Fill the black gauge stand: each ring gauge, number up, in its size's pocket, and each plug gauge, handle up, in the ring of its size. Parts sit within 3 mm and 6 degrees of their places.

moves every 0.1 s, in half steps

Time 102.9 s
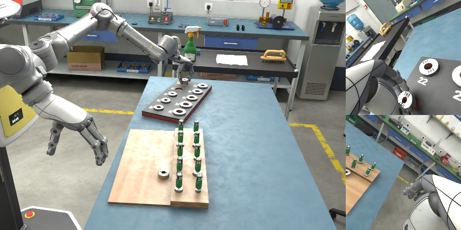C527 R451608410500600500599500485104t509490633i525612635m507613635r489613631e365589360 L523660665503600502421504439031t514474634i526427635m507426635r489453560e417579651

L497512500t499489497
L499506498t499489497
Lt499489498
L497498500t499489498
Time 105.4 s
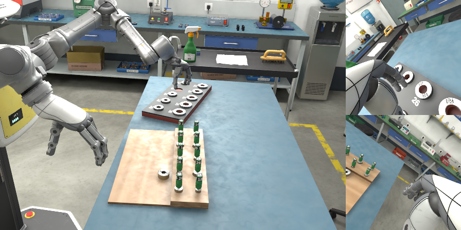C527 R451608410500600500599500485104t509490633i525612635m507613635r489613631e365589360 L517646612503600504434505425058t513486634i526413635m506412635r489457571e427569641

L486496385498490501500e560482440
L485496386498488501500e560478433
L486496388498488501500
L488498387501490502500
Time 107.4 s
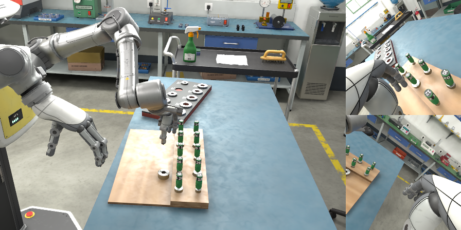C527 R451608409500600500599500485104t509490633i525612635m507613635r489613631e365589360 L503647493501600504470504405058t513486634i526413635m506412635r489457571e457565541

L486520395500490500500e461542372
L487532400499490498500e462564383
L490540423499492498500
L494546455499496498500
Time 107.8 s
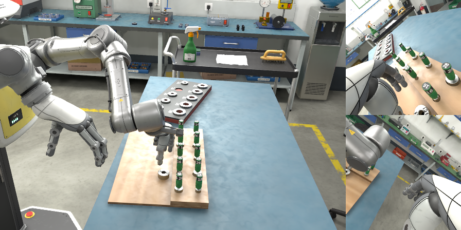C527 R451608409500600500599500485104t509490633i525612635m507613635r489613631e365589360 L501653473500600505477505403058t513486634i526413635m506412635r489457571e449576517

L497534482
L498516497
hold
hold
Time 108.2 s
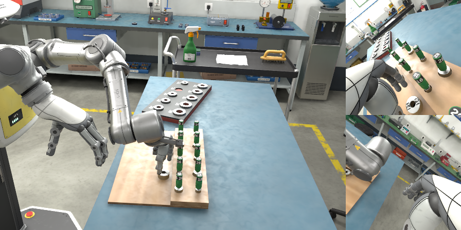C527 R451608409500600500599500485104t509490633i525612635m507613635r489613631e365589360 L500658470501600504477504403058t513486634i526413635m506412635r489457571e449581514

hold
hold
L498498504
L498498507
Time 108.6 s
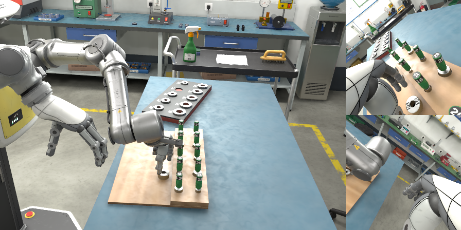C527 R451608409500600500599500485104t509490633i525612635m507613635r489613631e365589360 L500658470501600504477504403058t513486634i526413635m506412635r489457571e449581514

hold
L499498506
hold
hold
L498512504t500498500i500502500m500502500
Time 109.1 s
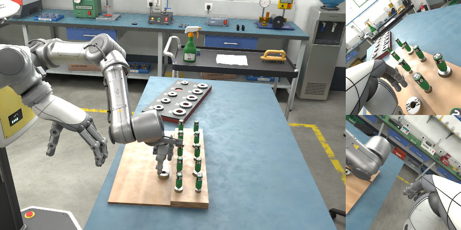C527 R451608409500600500599500485104t509490633i525612635m507613635r489613631e365589360 L501658470501600504477504403058t513486634i526413635m506412635r489457571e449581515

L498524504t501495500i500505500m500505500
L498532504t501492500i500508500m500508500
L497532502t502490500i500510500m500510500
L497526502t502489500i500511500m500511500
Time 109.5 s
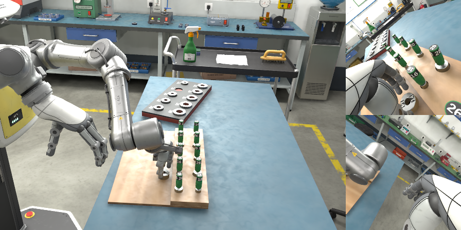C527 R451608409500600500599500485104t509490633i525612635m507613635r489613631e365589360 L501665470501600504477504403038t514477634i526423635m506422636r489457571e450585515

L497518502t501491500i500505500m500505500
L500508503t500502500i499504500m500505500
Lt500498499i499502499m500502499
Lt500493498i499504499m500504498r500500497
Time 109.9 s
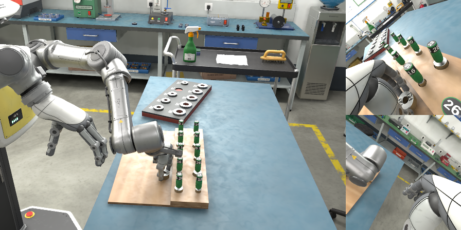C527 R451608409500600500599500485104t509490633i525612635m507613635r489613631e365589360 L501667470501600504477504403033t514476634i526427635m506427636r489457571e450587514

Lt501487497
Lt501488498m500504499r500500497
Lt501489498i499505499m500505499r500500497
Lt500490498r500500497
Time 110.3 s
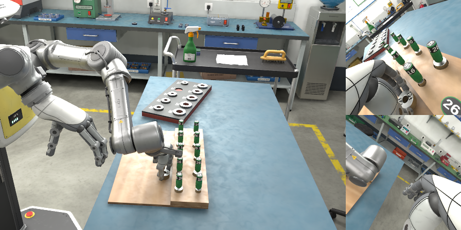C527 R451608409500600500599500485104t509490633i525612635m507613635r489613631e365589360 L501667470501600504477504403031t515474634i525426635m506426635r489457567e450587514

L498496504t500490498r500500497
L496478505t500490498r500499497
L498458511t500490498r500499497
L501436534500504500500t500490498r500499497e505444534
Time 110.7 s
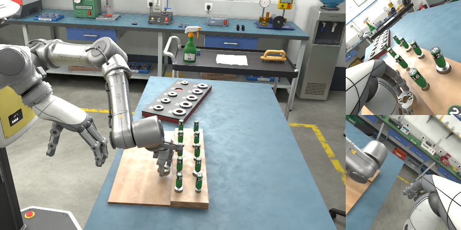C527 R451608409500600500599500485104t509490633i525612635m507613635r489613631e365589360 L501661472501600504477504403031t515474634i525426635m506426635r489456563e450584516

L501426562498508501500t500490498i500506499r500499498e513420558
L502430586498510501500t500489498
L504444602500512500500t500489498r500498499
L506460611500512500500t500489498
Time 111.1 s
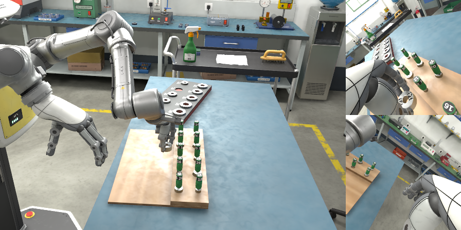C527 R451608409500600500599500485104t509490633i525612635m507613635r489613631e365589360 L502649490502600503469504405031t515474634i526427635m506426635r489454561e454566532

L508468614501512502500t500489498e509446598
L508474614501512502500t500489498e505454596
L506478615501512502500t500489498e502460599
L505482616500512500500t500489498
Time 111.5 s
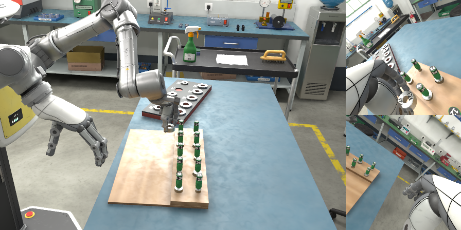C527 R451608409500600500599500485104t509490633i525612635m507613635r489613631e365589360 L504644513501600503461503408031t515474634i526427635m506426635r489453560e455554555

L505486616500512500500t500489498
L506488615500512500500t500489497
L508490617503512500500t500489497
L508492617503512500500t500489498e480490597
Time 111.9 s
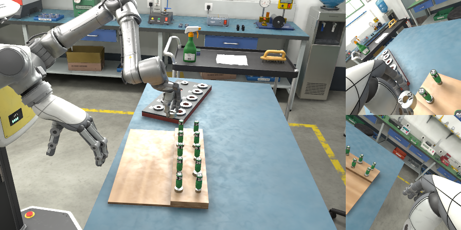C527 R451608409500600500599500485104t509490633i525612635m507613635r489613631e365588360 L506642537502600504452504412031t515474634i526427635m506426635r489453560e453550577

L505494616500512500500t500490498e475492596
L506496615500512500500t500490498e473498598
L508496617500512500500t500489498e471508602
L506498618500510500500t500489498e470530613
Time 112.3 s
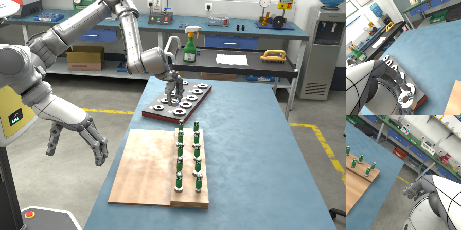C527 R451608409500600500599500485104t509490633i525612635m507613635r489613631e365588360 L508642558502600503446504416031t515474634i526427635m506426635r489453560e447549599

L505500616500512500500t500489498
L506502615500512500500t500489498e460542610
L506500615502512499500t500489497e455544604
L506502618502512499500t500489497e450538593
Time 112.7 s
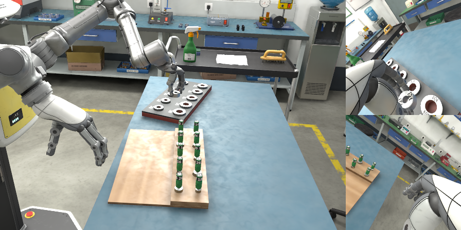C527 R451608409500600500599500485104t509490633i525612635m507613635r489613631e365589360 L510642585502600503437504422031t515474634i526427635m506426635r489453560e438557623

L506502615500512500500t500489497e445540586
L506502615500512500500t500490498e443544580
L506504615500512497500t500490498e442538569
L506506615500512497500t500490498e443530558
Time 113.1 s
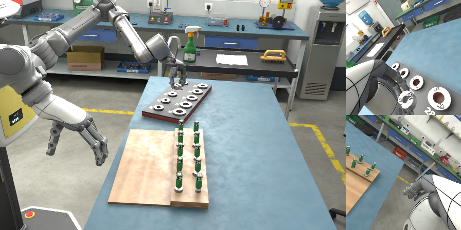C527 R451608410500600500599500485104t509490633i525612635m507613635r489613631e365589360 L512643609502600503431504428031t515474634i526427635m506426635r489453560e426565640

L506508615500512500500t500489498e446524548
L506512615500512500500t500489498
L507516612500512497500t500489498
L506522608500510497500t499490498
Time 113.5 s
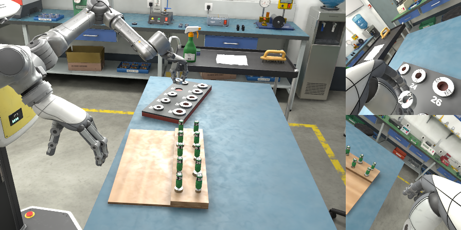C527 R451608410500600500599500485104t509490633i525612635m507613635r489613631e365589360 L514647633502600503425504435031t515474634i526427635m506426635r489453560e415571649

L504528599499510498500t499490498
L504534572t499489498
L501534542502504499500t499489498
L501520514t499489498
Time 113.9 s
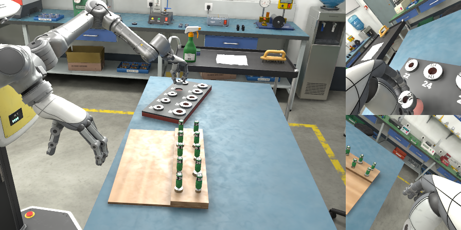C527 R451608410500600500599500485104t509490633i525612635m507613635r489613631e365589360 L515654646502600503422503438031t515474634i526427635m506426635r489453560e411575652

L500506503t499489497
Lt499489497
Lt499489497
Lt499490498
Lt499490498
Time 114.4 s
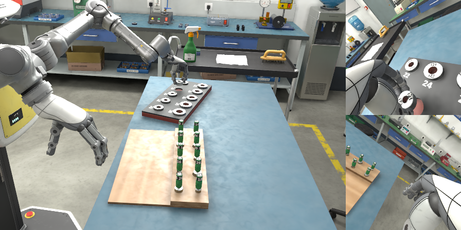C527 R451608410500600500599500485104t509490633i525612635m507613635r489613631e365589360 L515655647503600503422504438031t515474634i526427635m506426635r489453560e411575653

L499496496t499490498
L498496494t499489498
Lt499489498
Lt499489498
Lt499489498
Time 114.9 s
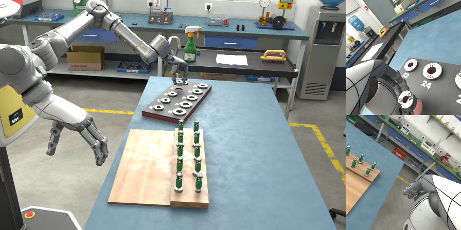C527 R451608410500600500599500485104t509490633i525612635m507613635r489613631e365589360 L515655646503600503422504438031t515474634i526427635m506426635r489453560e412575652

Lt499489498
L499500498t499489497
L497510500t499489497
L497520500t499489497
L497524500499500498500t499490498
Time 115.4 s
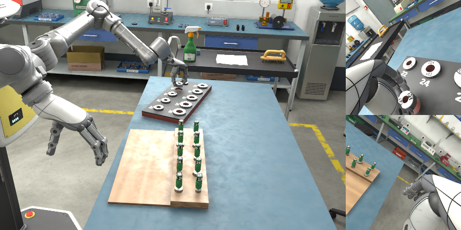C527 R451608410500600500599500485104t509490633i525612635m507613635r489613631e365589360 L515658646503600503422504438031t515474634i526427635m506426635r489453560e412576652

L497522500t499490498
L497516500t499490498
L497510500t499489498
L497508500t499489498
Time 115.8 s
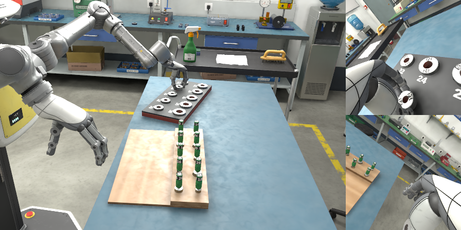C527 R451608410500600500599500485104t509490633i525612635m507613635r489613631e365589360 L515662646503600502422504438031t515474634i526427635m506426635r489453560e413577652

L497504500t499489498
Lt499489498
Lt499489498
Lt499489498
Lt499490497
Lt499494499i499503499m500503499
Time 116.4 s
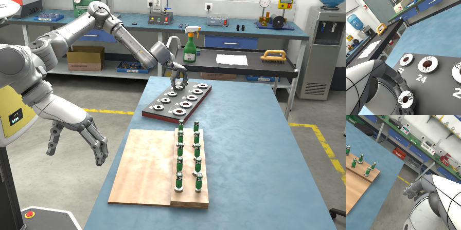C527 R451608410500600500599500485104t509490633i525612635m507613635r489613631e365589360 L515662646503600502422504438031t515474634i526427635m506426635r489453560e413577652

Lt500499500i500501500m500501500
Lt500501500i500499500m500499500
L497496500
L497492500i500499500m500499500
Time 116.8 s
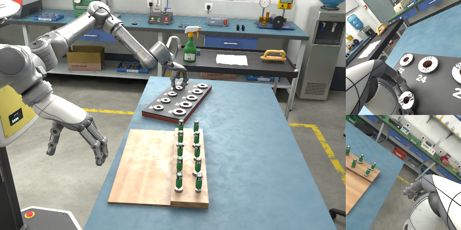C527 R451608410500600500599500485104t509490633i525612635m507613635r489613631e365589360 L515662646503600502422504438034t514476634i526425636m506425636r489453560e413577652

L497482500t500501500i500499500m500499500
L497472500t499504500i500496500m500496500
L497462500t499507500i500492500m500492500r500502504
L499460498t499507500i500491500m500491500r500503507
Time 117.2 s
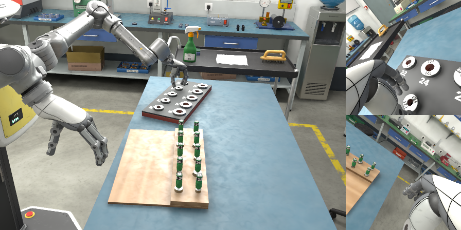C527 R451608410500600500599500485104t509490633i525612635m507613635r489613631e365589360 L515657646503600502422504438042t514479634i526421636m506421636r489454561e412576653

L499462498r500503507
L498470501i499497500r500501506
Lr500500504
L498494501
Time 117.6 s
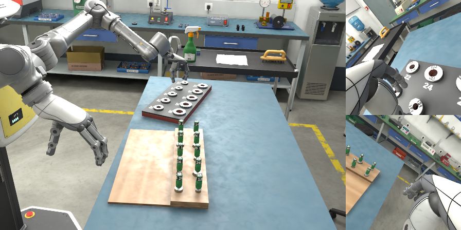C527 R451608410500600500599500485104t509490633i525612635m507613635r489613631e365589360 L515651646503600502422504438053t513484634i525415636m507415636r489457570e410575653

hold
Lr500500501
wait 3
L497498500
hold
hold
Li500499500
Lt499504501i499494501m500509496
Lt498513501i496484501m499528480
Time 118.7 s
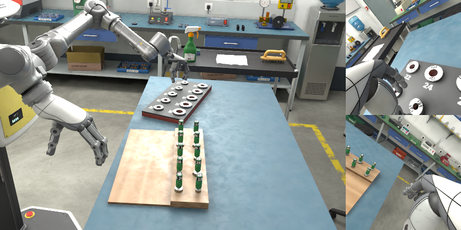C527 R451608410500600500599500485104t509490633i525612635m507613635r489613631e365589360 L515651646503600502422504438054t513485634i525413636m506417635r489456571e410575653

Lt496521500i494479500m499536460
Lt497521498i494481498m500525455
Li495490498m501508472
Lm501502489
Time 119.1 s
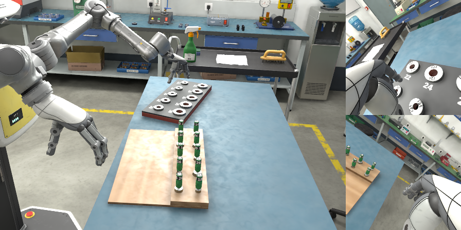C527 R451608410500600500599500485104t509490633i525612635m507613635r489613631e365589360 L515651646503600502422504438070t509507634i519390635m506453589r489456571e410575653

Lm501500494
hold
hold
hold
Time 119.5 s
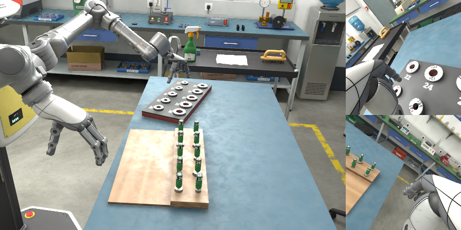C527 R451608410500600500599500485104t509490633i525612635m507613635r489613631e365589360 L515651646503600502422504438073t509510633i517388634m507453581r489456571e410575653

L498486487t501496501i500506501
L498474467t501492501i499510501
L498472437500502500500t502490501i500511501
L498478411500504500500t502490500i500510500
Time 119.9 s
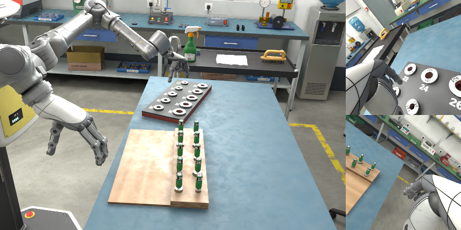C527 R451608410500600500599500485104t509490633i525612635m507613635r489613631e365589360 L515648639503600502421504438060t510502634i516398635m507453581r489456571e411574652

L501484394500504500500t502491500i500510500e542484473
L502488389500504500500t502491500i500510500e548478467
L500490390500504500500t502490500i500511500
L499492388500504500500t502490500i500511500
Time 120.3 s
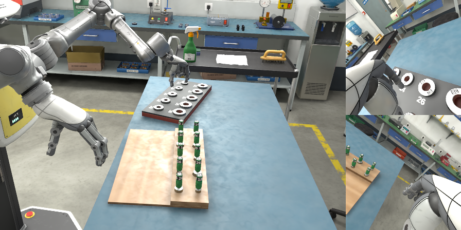C527 R451608409500600500599500485104t509490633i525612635m507613635r489613631e365589360 L515645617504600503420505441042t512490634i516412636m507453581r489456571e419570647

L499494388500504500500t502490500i500505500
L499496388500504500500t502491500i500504500
L500496390500504500500t499501500i500503500m500500499e559482446
L499498388498504501500t500498499i501509499m500500497r500500498e562480439
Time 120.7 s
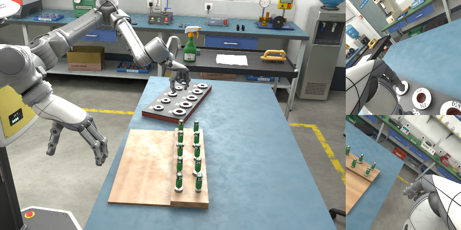C527 R451608410500600500599500485104t509490633i525612635m507613635r489613631e365589360 L515645594504600503418505443028t513480634i516419636m507453580r489456571e430568638

L499496388500504500500t500501500i500502500m499500500r500501500e561484434
L499498388500504500500t501496500m500500501r500500501e561490432
L500498390500504500500t500497500i500501500m500500501r500500501e559492428
L500498390500504500500t500499500i499499500m500500501e557492422
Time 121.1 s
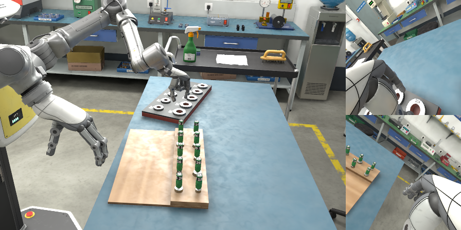C527 R451608409500600500599500485104t509490633i525612635m507613635r489613631e365589360 L515645570504600503417505445025t514479634i517422635m507453580r489457572e442565624

L500498390500506500500t500499500e553494420
L500498390e549496416
L500498393499504498500i500499500e545498416
L499498398e539500418
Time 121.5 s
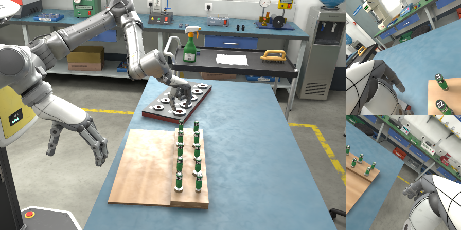C527 R451608409500600500599500485104t509490633i525612635m507613635r489613631e365589360 L515645550504600503415505447025t514478634i516421635m507453581r489457572e452564607

L500498420e530500433
L498498444498502501500e520502450
L498498474
L498498494
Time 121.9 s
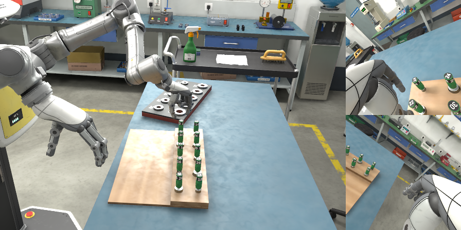C527 R451608409500600500599500485104t509490633i525612635m507613635r489613631e365589360 L515645534504600503414505448025t514478634i516421635m507453581r489457572e456563596

hold
hold
hold
hold
hold
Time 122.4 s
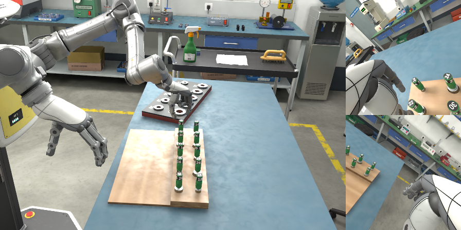C527 R451608409500600500599500485104t509490633i525612635m507613635r489613631e365589360 L515645534504600503414505449025t514478634i516421635m507453581r489457572e456563596

L499500506
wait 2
L498498501
hold
L498504501t501497500i500504500
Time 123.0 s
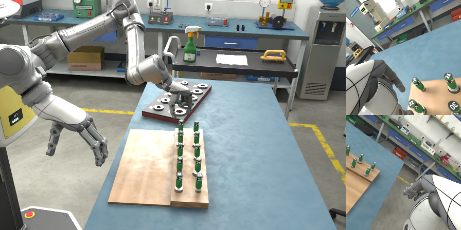C527 R451608409500600500599500485104t509490633i525612635m507613635r489613631e365589360 L515645534504600503414505449025t514478634i516421635m507453581r489457572e456563597

L500518503t501496500i500505500
L500530503t501496500i500505500
L500536503t501496500i500505500
L500534503i500505500
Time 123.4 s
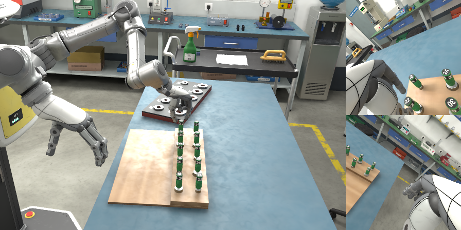C527 R451608409500600500599500485104t509490633i525612635m507613635r489613631e365589360 L516650534504600503414505449018t515473634i517426636m507453581r489457572e458567596

L500530503t501497500i500505500
L497526502t501497500i500506500
L497518502t500497500i500506500
L498510501t500496500i500506500
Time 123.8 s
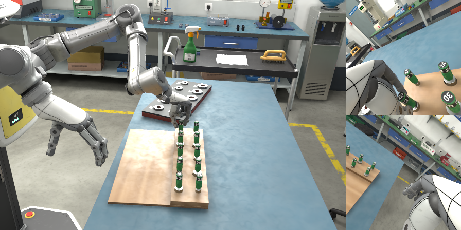C527 R451608409500600500599500485104t509490633i525612635m507613635r489613631e365589360 L516656534504600503414505449011t515470634i517432636m507453581r489457572e459570596

Lt501496500i501506500
Lt501496500i501506500
L497498502t500499500i500503499
Lt500493498i501509496m500500498r500500498
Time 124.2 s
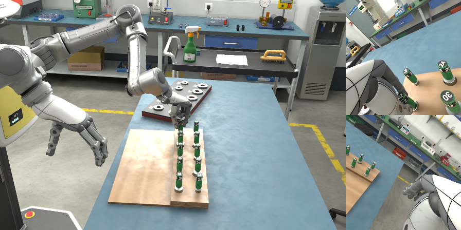C527 R451608409500600500599500485104t509490633i525612635m507613635r489613631e365589360 L516656534504600503414505449007t516468634i517437636m507453581r489457572e459571596

Lt501485495i502516493m500500496r500500497
Lt502480493i504519492r500500497
Lt502480493i503518493m500500497r500500497
L498490501t502481494m500500497r500500497
